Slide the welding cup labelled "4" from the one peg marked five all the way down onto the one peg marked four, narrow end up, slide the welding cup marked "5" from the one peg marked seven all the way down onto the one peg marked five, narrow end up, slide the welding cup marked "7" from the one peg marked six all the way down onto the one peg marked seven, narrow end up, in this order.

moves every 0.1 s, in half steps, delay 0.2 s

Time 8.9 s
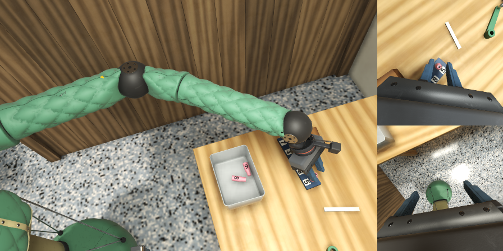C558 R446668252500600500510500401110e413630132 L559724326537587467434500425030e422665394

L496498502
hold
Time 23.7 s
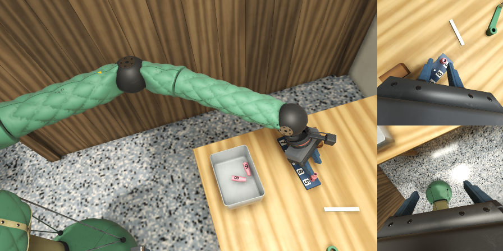C558 R446668252500600500510500401110e413630132 L556721335538587467434500425035e417664404

L487498531
L492498515
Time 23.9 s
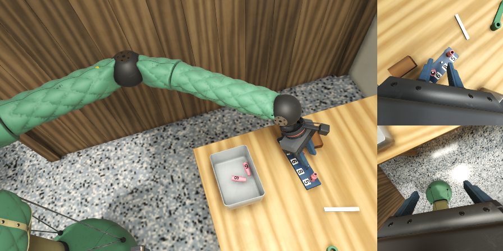C558 R446668252500600500510500401110e413630131 L554721341538587467434500425035e415664408

R498498500 L495496506
hold
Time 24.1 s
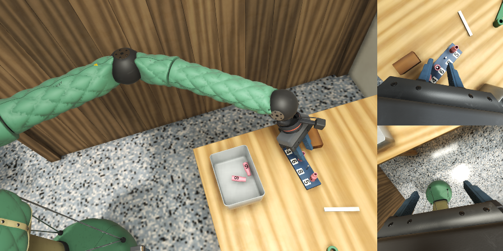C558 R446668252500600500510500401110e413630132 L553721344538587467434500425035e414664410

hold
R496496502
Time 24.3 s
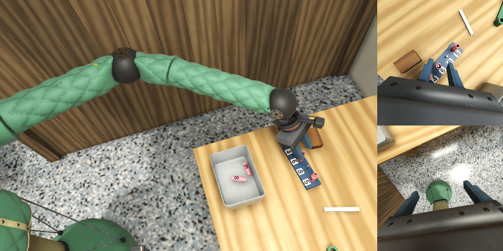C558 R446668252500600500510500401110e413630131 L553721345538587467434500425035e414664410

L498496500
R498496502
hold
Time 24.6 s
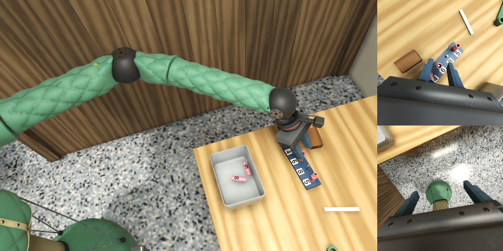C558 R446668252500600500510500401110e413630131 L553721345538587467434500425035e414664410

L498496500
hold
L498496500
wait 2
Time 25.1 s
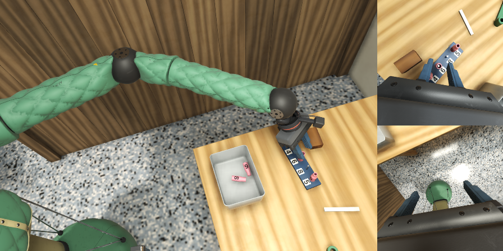C558 R446668252500600500510500401110e413630132 L553721344538587467434500425035e414664410

L498504500
L498512498500502500500
L498518498
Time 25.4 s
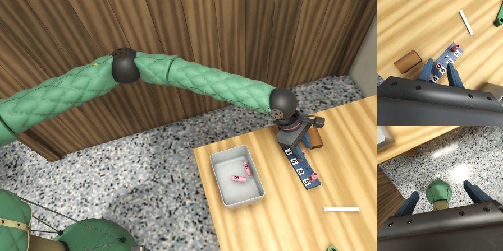C558 R446668252500600500510500401110e413630132 L553721344538587467434500425035e414664410

L500516500500500500473
L498510502500500500500
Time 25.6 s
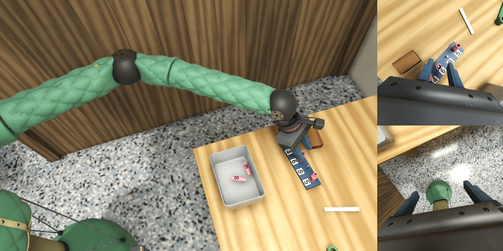C558 R446668252500600500510500401110e413630132 L553723344537587467434500425035e414665409

L498504500
hold
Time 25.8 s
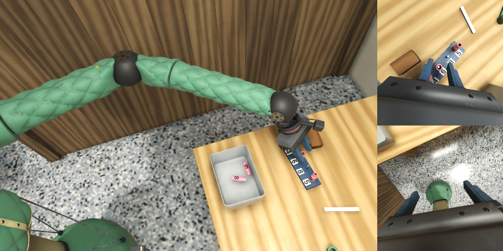C558 R446668252500600500510500401110e413630132 L554725344537587467434500425019e414667409

hold
L498498502
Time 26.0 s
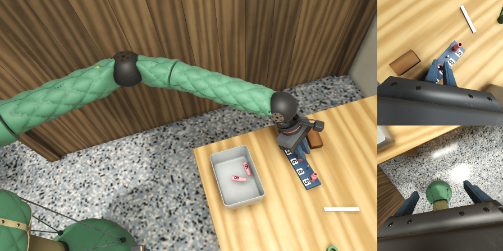C558 R446668252500600500510500401110e413630132 L554725344537587467433500425014e414667408

L498498502500500500494
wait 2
L498488502
L498476502
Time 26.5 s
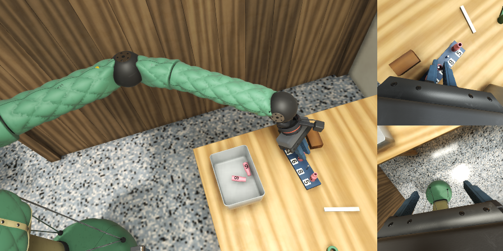C558 R446668252500600500510500401110e413630132 L554725344537587467433500425014e414667408

L498452502e510486485
L496438504e514476485
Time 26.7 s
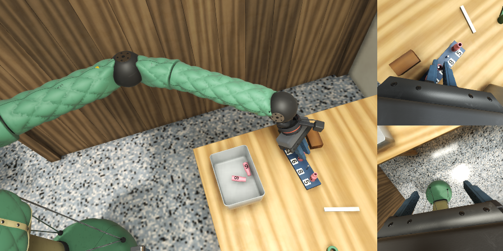C558 R446668252500600500510500401110e413630132 L554724344537587467433500425014e414666409

L492434515e509476493
L487444529
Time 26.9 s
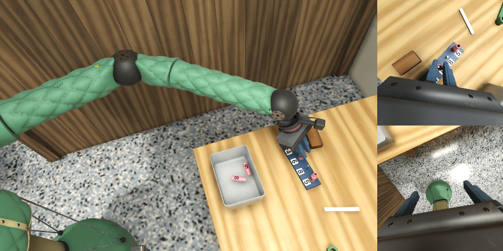C558 R446668252500600500510500401110e413630132 L554721344537587467434500425014e414665409

L480466554
L476484574
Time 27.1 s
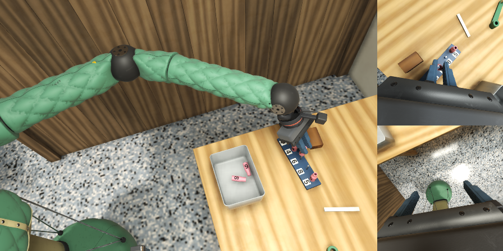C558 R446668252500600500510500401110e413630132 L553713346537587467434500425014e413660412

L474506572
L477514560e486514519
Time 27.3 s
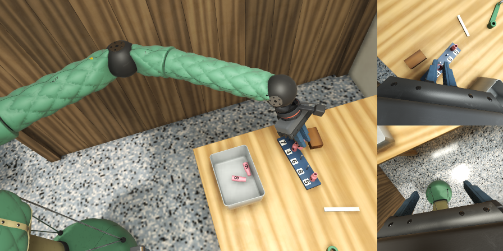C558 R446668252500600500510500401110e413630132 L551710352537587467434500425014e410660417

L486520537500498500500
L494520515
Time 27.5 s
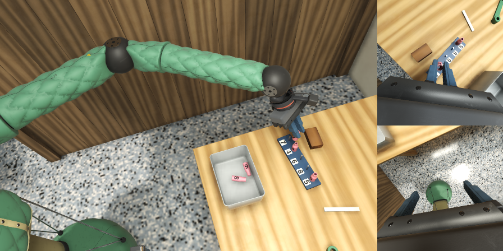C558 R446668252500600500510500401110e413630131 L548712359537587467433500425014e407661421

L496516504
R498498498 L496508502
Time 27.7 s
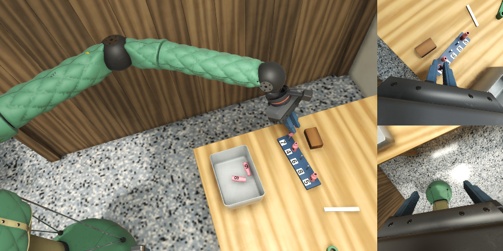C558 R446668252500600500510500401110e413630132 L547714362537587467434500425014e406662422

hold
hold
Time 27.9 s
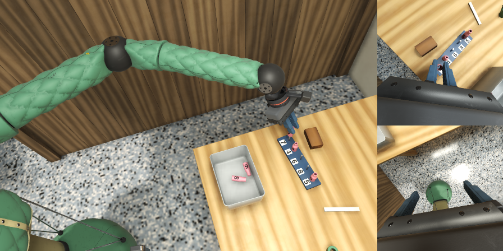C558 R446668252500600500510500401110e413630132 L547716363537587467434500425014e406662422

L498496500
hold
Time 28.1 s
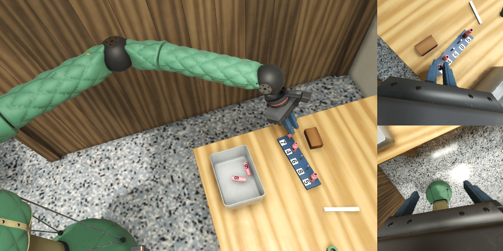C558 R446668252500600500510500401110e413630132 L547716363538587467434500425014e406662422

hold
R498498502
L498498500
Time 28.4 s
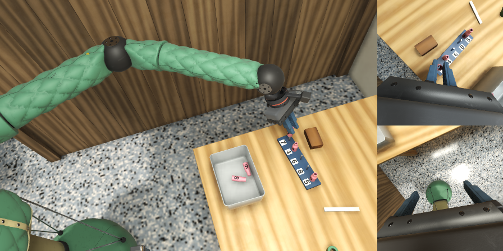C558 R446668252500600500510500401110e413630131 L547716363537587467434500425014e406662422

L498502498
L498506498
L498506498
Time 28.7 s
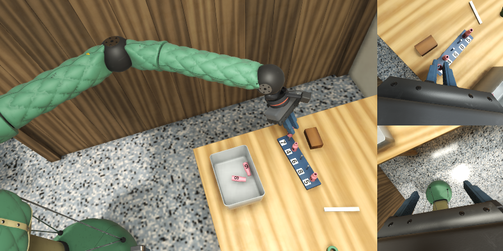C558 R446668252500600500510500401110e413630132 L547716363537587467434500425014e406663422

L498506500
L498506500
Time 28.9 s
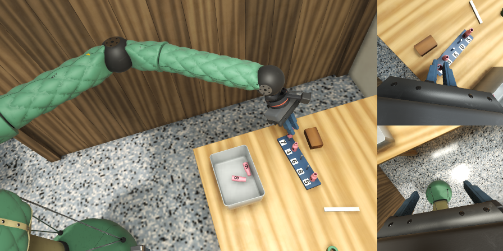C558 R446668252500600500510500401110e413630132 L547718363537587467434500425014e406663422

L496506500
L498506500
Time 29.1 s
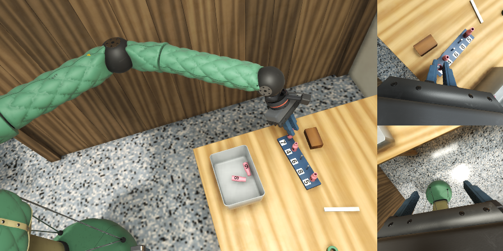C558 R446668252500600500510500401110e413630132 L547719363537587467434500425014e406664422

L498506500
L498506500
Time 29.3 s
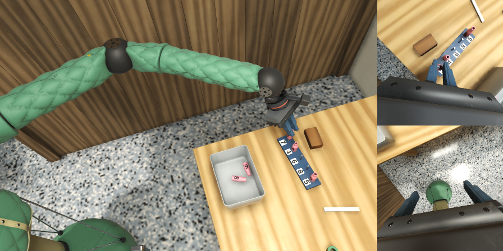C558 R446668252500600500510500401110e413630132 L547720362537587467434500425014e406664422

L498508500
L498508500
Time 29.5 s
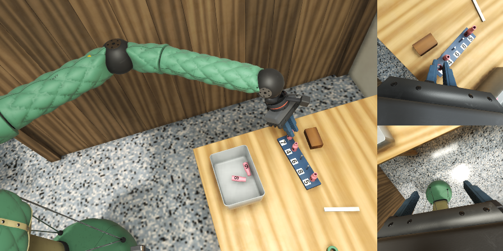C558 R446668252500600500510500401110e413630132 L547721362537587467434500425014e406665421

L496508500
L496506502
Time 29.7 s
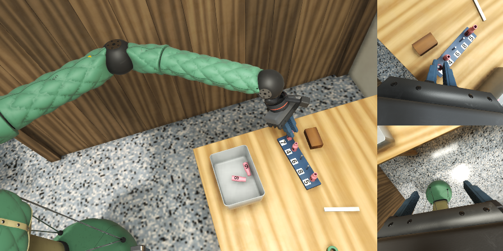C558 R446668252500600500510500401110e413630132 L547722362537587467434500425014e406666421

L498506502
L498506500
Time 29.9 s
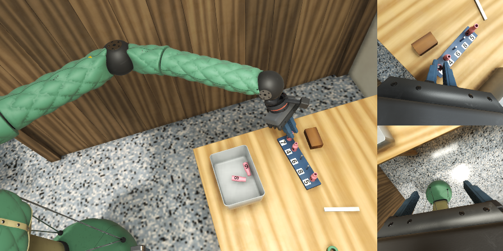C558 R446668252500600500510500401110e413630132 L547723362537587467434500425014e406666421

L498506500
L498504500
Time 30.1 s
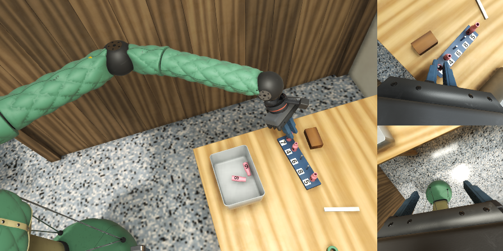C558 R446668252500600500510500401110e413630132 L547724363537587467434500425014e406667421

L498500500
hold
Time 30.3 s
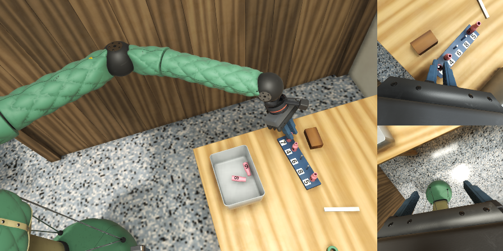C558 R446668252500600500510500401110e413630132 L547725363537587467434500425014e406667421

hold
L498498500500500500521
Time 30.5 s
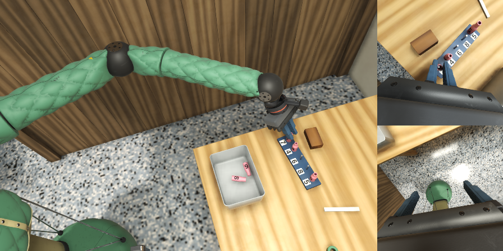C558 R446668252500600500510500401110e413630132 L547725363538587467434500425014e406667421

hold
hold
hold
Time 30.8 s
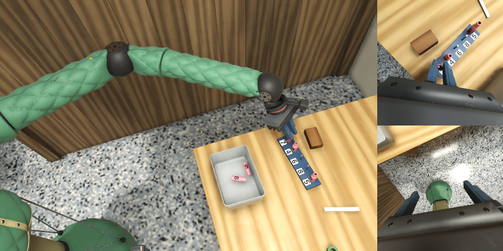C558 R446668252500600500510500401110e413630132 L547725363538587467434500425021e406667421

hold
R496496500
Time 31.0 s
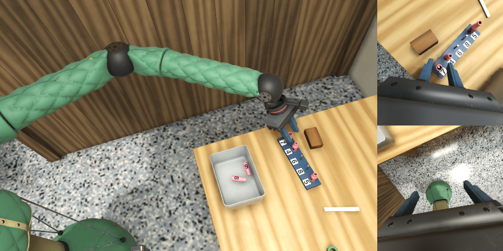C558 R446668252500600500510500401110e413630132 L547726363537587467434500425035e406667421

L496492500
L496484500e512500483
L494470499500500500540e514490485
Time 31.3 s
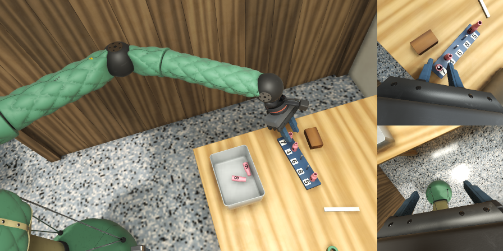C558 R446668252500600500510500401110e413630132 L547726363537587467434500425035e406667421

L490454499500500500540e509486491
L480440498500500500540e500482502
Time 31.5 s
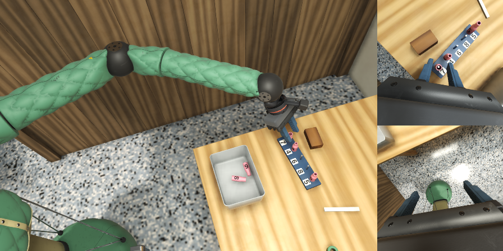C558 R446668252500600500510500401110e413630132 L547724362538587467434500425035e406665421

L470426499500500500525e493478511
L464422498e492474513
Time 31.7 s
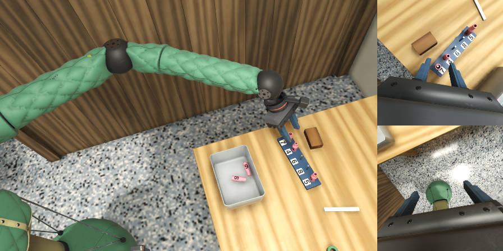C558 R446668252500600500510500401110e413630132 L546719362537587467434500425066e405663423

L464430496e493474511
L472446497
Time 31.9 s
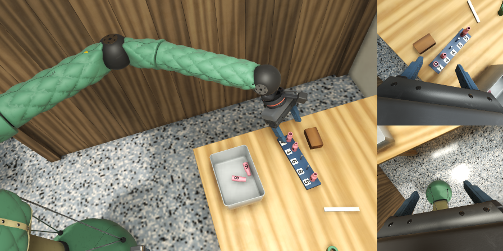C558 R446668252500600500510500401110e413630132 L544713362538587467434500425080e403661425

L480462498
L488474499
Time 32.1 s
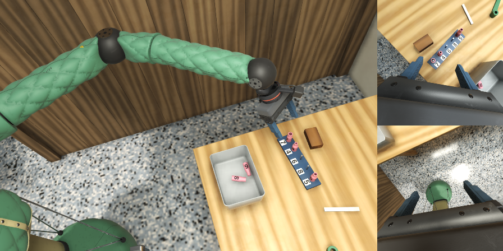C558 R446668252500600500510500401110e413630131 L539704362538587468434500425080e400656429

L492486499
hold
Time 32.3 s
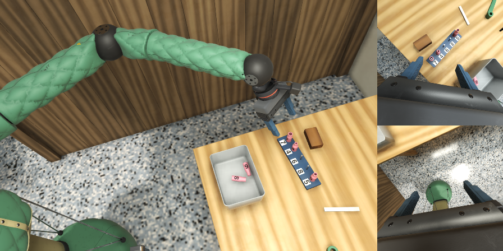C558 R446668252500600500510500401110e413630132 L538701362538587468434500425080e400655430

hold
L498496498
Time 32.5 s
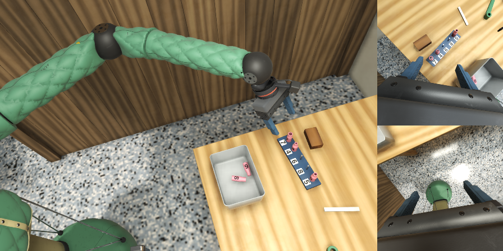C558 R446668252500600500510500401110e413630132 L537700362537587467434500425080e400655430

hold
hold
